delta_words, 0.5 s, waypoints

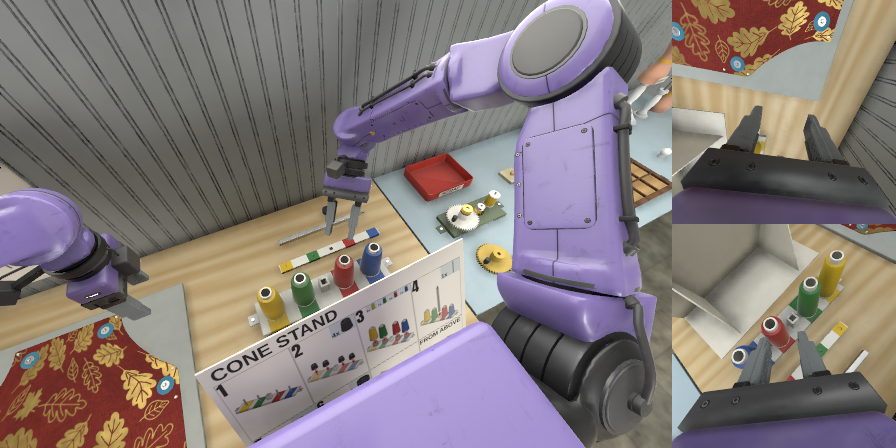R 9 491 338, -15 75 -64, -97 0 23, 38. L -349 464 183, 0 100 0, -42 0 91, 59. Base. Head -25 54. Camera 635, 0 81 59, 100 0 0

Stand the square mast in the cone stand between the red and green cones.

R left 46 down 13 away 66 tipnear 9 cw 34 tipleft 7 L right 0 B500500500
